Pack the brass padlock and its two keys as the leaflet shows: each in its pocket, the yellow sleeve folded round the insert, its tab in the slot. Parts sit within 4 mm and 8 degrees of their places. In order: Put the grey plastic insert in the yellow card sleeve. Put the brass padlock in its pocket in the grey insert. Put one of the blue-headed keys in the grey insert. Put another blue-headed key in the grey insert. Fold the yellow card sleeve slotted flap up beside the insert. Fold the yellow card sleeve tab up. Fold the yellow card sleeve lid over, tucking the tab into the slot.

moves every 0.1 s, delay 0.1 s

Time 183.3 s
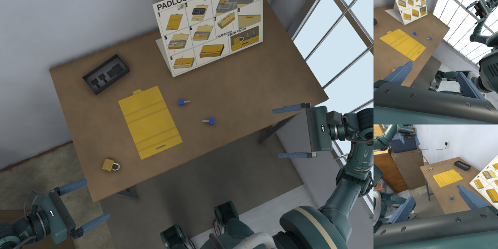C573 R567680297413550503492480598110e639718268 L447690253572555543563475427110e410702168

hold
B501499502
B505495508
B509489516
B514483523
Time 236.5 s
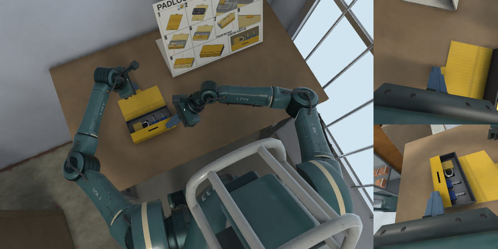C573 R489746320435569467457503590000e599705328 L457754363530592524541511409000e428705276

L501490498
L502488497
L503486497
L503486496
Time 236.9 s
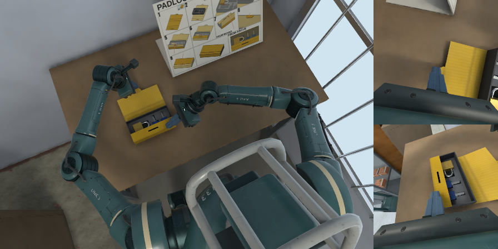C573 R489746320435569467457503590000e599705327 L458749363530592524541511409000e427703276

L503488495
L503492494
L503498495
L502503497
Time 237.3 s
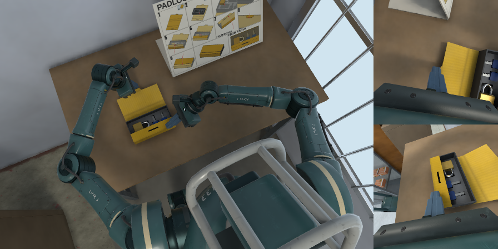C573 R489746320435569467457503590000e599705327 L459745360530592524540511409000e425702274

L499507503497500498500
L496510509495500497500
L495514511495500497500
L496516508496500498500
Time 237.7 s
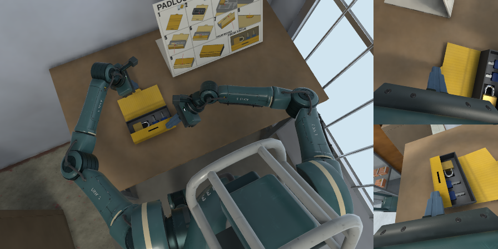C573 R489746320435569467457503590000e599705327 L458749362533592519540505409000e427702277

L498513504
L500510500499500500500
L501504497
L502499495
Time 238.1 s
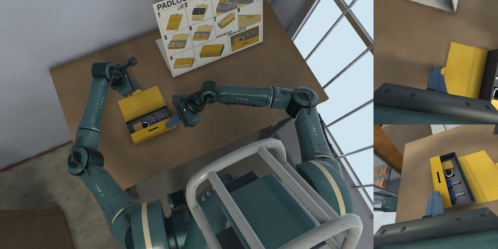C573 R489746320435569467457503590000e599705327 L458754363534593516540501409000e431703280

L502496493501500501500
L503497492502500501500
L503500493504500502500
L503502494505500502500
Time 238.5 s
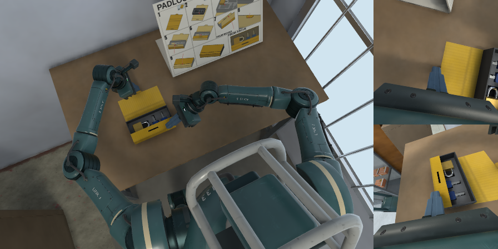C573 R489746320435569467457503590000e599705327 L459752360533593519541504409000e428704277

L502503495504500502500
L502505495502500501500
L501506497
L500505499
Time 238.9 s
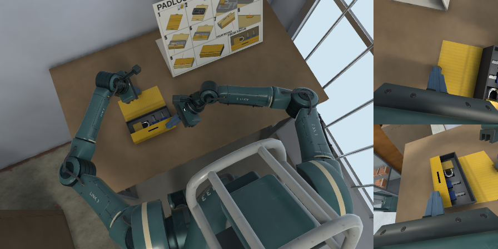C573 R489746320435569467457503590000e599705327 L460753358530592524541510409000e425705272

L499499502
L498494504498501499500
L493492507
L489492508500500500500
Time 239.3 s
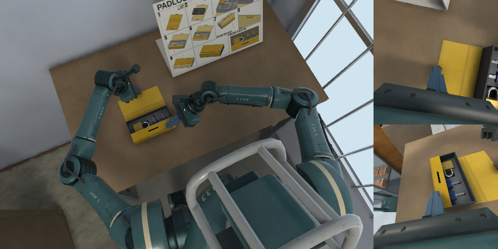C573 R489746320435569467457503590000e599705327 L459752359531592522540508409000e426705273

L484495503
L481498497501500501500
R500505500 L482501494
R500504500 L486502494501500500500
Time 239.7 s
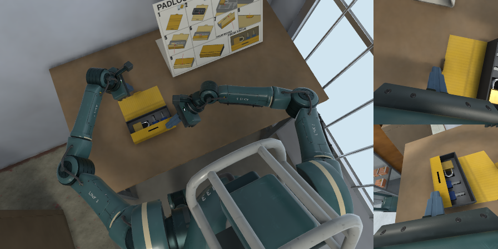C573 R489746320435569467457503590000e599705327 L452750360530592523540510409000e425703273

L492502496
hold
L499500500
hold
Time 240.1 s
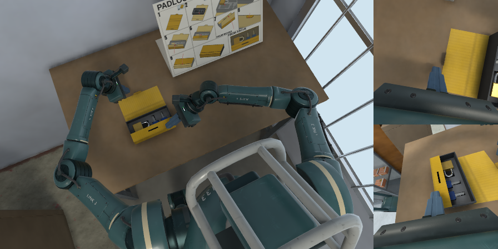C573 R489746320436569467457503590000e599705328 L449751358531592524540510409000e423703270

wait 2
R501504499 L501506498501500501500
L501511496
R502504498 L501510496501499500500
L502506497
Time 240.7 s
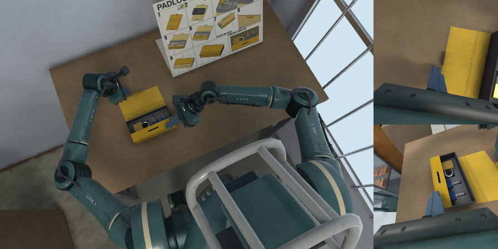C573 R489746320436569467457503590000e599705328 L449753357530592525540512409000e422704269

R501505499 L502502497
R501506499 L502501496
hold
hold
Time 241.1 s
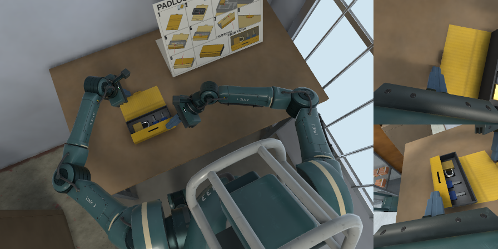C573 R489746319435569467457503590000e599705327 L450754356530592526541512409000e421705267

R501506500 L501500499
L501499499
L501497499
L501494499
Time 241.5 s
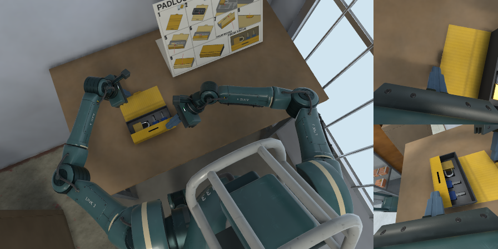C573 R489746319435569467457503590000e599705327 L450754356530592526541513410000e421705267

L501490499497500499500
L502487498494500497500
L503485497491501496500
L504484495490501495500
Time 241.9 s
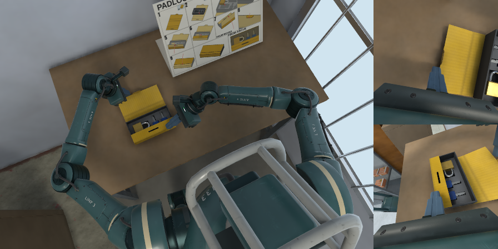C573 R489746319435569467457503590000e599705327 L450750355531592522541508409000e421703268

L505484493489500494500
L506484490487500494500
L507487488486500494500
L508490486485500493500
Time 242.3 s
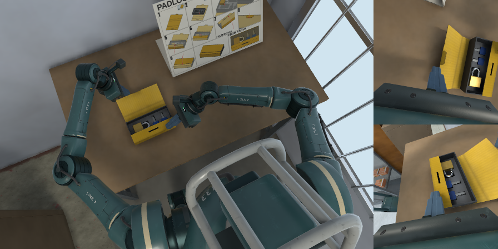C573 R489746319435569467457503590000e599705327 L451743352538592507541490409000e424699274

L509494484485500493500
L510499483487500493500
L510505482491500495500
L511511483494500497500
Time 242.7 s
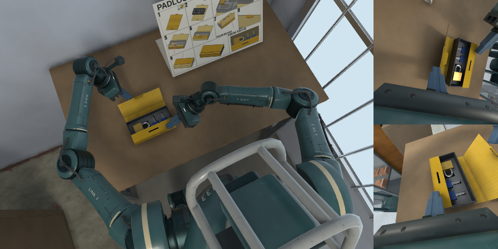C573 R489746319435569467457503590000e599705327 L454739346546588489539469413000e426698277

L511519490496500499500
L509522499
L510524504
L510522505
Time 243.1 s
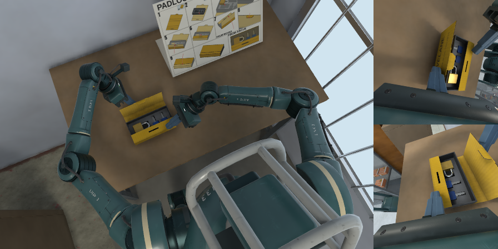C573 R489746319435569467457503590000e599705327 L459746341548586483538462415000e426702276

L508513503
L505503500
L503494498502500501500
L502490496504500501500
